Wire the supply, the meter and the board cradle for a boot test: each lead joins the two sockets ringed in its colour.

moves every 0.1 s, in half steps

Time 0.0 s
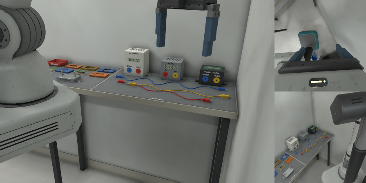C523 R525526372500600500567500426110e446419385

hold
B504500500
B514500500
B526500500
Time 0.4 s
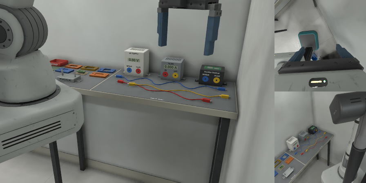C523 R526526373501600500567500426110e448419387

B532500500
B531500500
B524500499
hold
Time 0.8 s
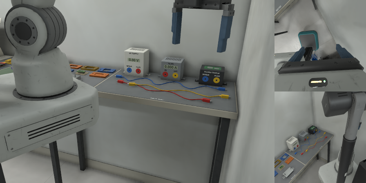C523 R536526382500600500567500426110e457419395

hold
hold
hold
hold
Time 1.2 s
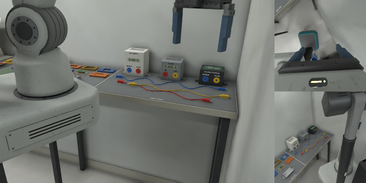C523 R536526382500600500567500426110e457419395

hold
hold
hold
B500500500
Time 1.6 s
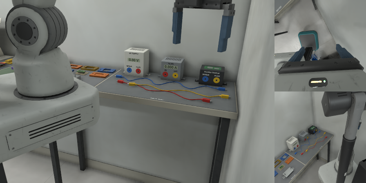C523 R536526382500600500567500426110e457419395

R500504500
R500512500e500512500
R500524500e500526500
R500538500e498538501
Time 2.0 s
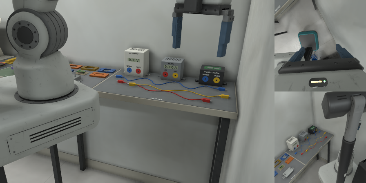C523 R536530382500600500567500426110e458422395

R500548500e502544499
R500556500e506546498
R500550500e502544499
R500544500e500544500
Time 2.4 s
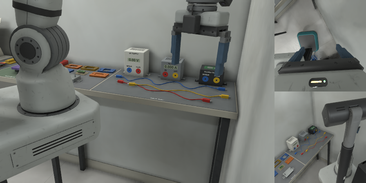C523 R536540382500600500567500426110e459431395

R500540500e498544501
R500542500e498544501
R500544500e498544501
R498544501e500544500
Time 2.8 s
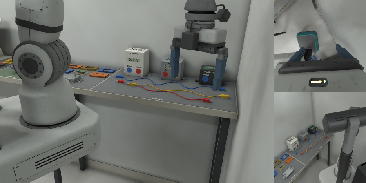C523 R536549382500600500567500426110e458440395

R500544500e500544500
R500544500e500544500
R500542500e500544500
R500542500e498542501
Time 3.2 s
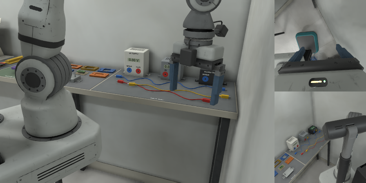C523 R536558382500600500567500426110e458449395

R500542500e498544501
R500542500e498546501
R500536500e494544500
R500526500e494538500
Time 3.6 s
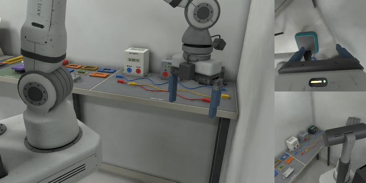C523 R536566382500600500567500426110e458458395

R500514500e496522501
hold
hold
hold
hold
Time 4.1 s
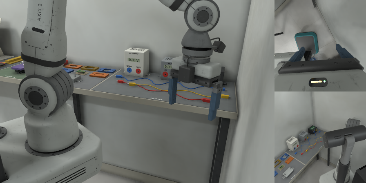C523 R536567382500600500567500426110e457461395

R493504520502490499496
R487506544503480497490
R480510570505470496500
R477512584507464495493
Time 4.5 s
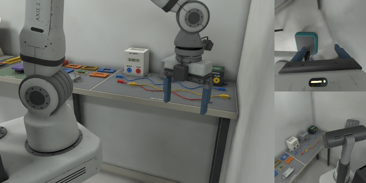C523 R533569392502600502578500437096e455460397

R475514591507462495500
R475512591509462495494
R475512591509460495500
R475512591509460496494
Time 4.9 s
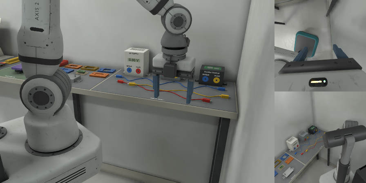C523 R528571408504600507590499457088e450459399

R473512592510460498500
R475512591510460498495
R475512591510460498500
R474514594510460498494
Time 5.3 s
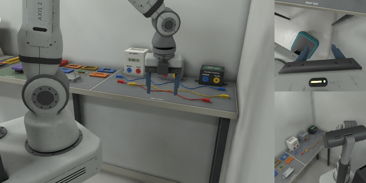C523 R523574426503599514599500484077e450459400

R474512594511462500500
R475512591511462500494
R475512591509460501500
R473512592510460503494
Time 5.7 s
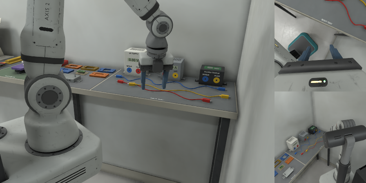C523 R516577447497598521599500515061e453460404

R474512594510460503500
R476514593510460503494
R476514593510460503500
R473514592510460505494
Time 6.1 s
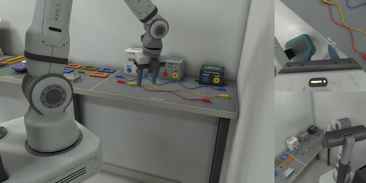C523 R512579463490597524592500539053e459462411

R473512592510462505500
R475512591508462505494
R475512591508460505500
R475512591509460507494
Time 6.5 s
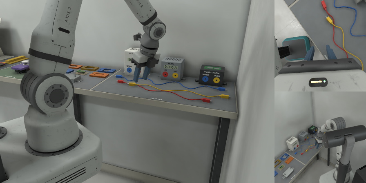C523 R506582482480595525578500563041e466465421

R473512592507460508500
R475512591507462508494
R475512591507462506500
R474512587507462506497
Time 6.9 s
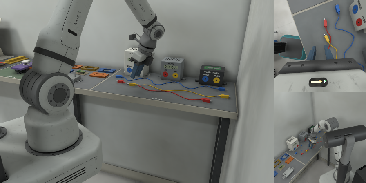C523 R500584503467592521555500584026e472471434

R477510573505468507500
R483508556504476505500
R493504531503486503500
hold
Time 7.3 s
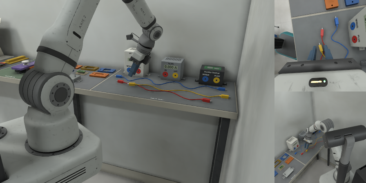C523 R497586513462591517541500591026e474477444

hold
hold
hold
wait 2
R500504500500494500500
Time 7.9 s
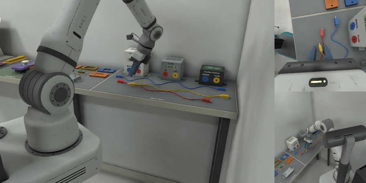C523 R497586512462591518541500591026e475477444

R502512499500486500500
R502520499498480501500
R503524497498478501500
R502528499500480500500
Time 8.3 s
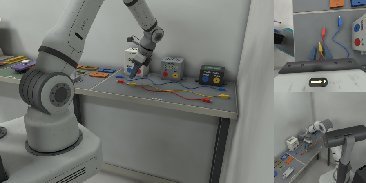C523 R498589512459591512530501595026e477480447

R501534497500484500500
R500536500
R500530500
R500518500
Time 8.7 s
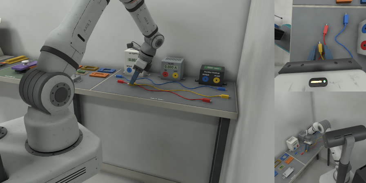C523 R498596512459591509523501597026e479483450

hold
hold
R499498498502500499474
hold
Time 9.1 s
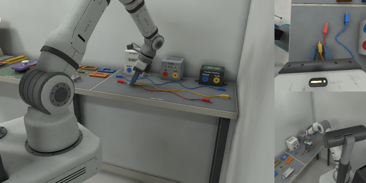C523 R498597512459591510523500597026e479484451

R500498500500500500500
R500500500
hold
hold
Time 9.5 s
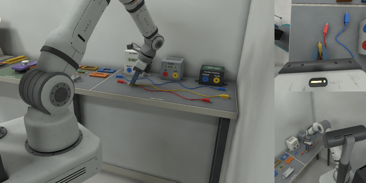C523 R498597512459591510523500597012e479483451

hold
hold
R500482500500508500500
R500462500500518500500
R502442499500528500500
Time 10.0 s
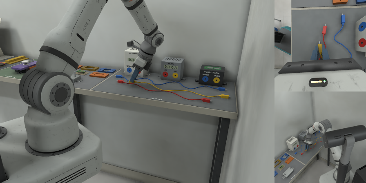C523 R498594512459591512529500596012e478481448

R504436500500534500500
R511438500500536500500
R520446497500536500500
R535460495500538500500
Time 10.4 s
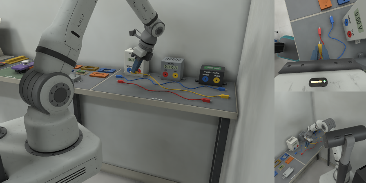C523 R501580512464591523554500584012e474475440

R550472496500540500500
R558480495500540500500
R564484493500540500500
R564488493500540500500
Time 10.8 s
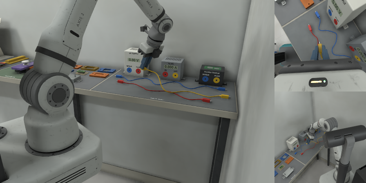C523 R511577511471590531573500568012e475473436

R564490494500540500500
R563490497500540500500
R565490501499540498500
R564494505499540498500
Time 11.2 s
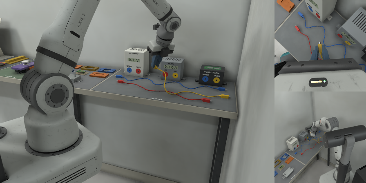C523 R524575510481591538589500545012e478474434

R561498509500540500500
R561500515500540500500
R561500519500540500500
R560504522499540498500
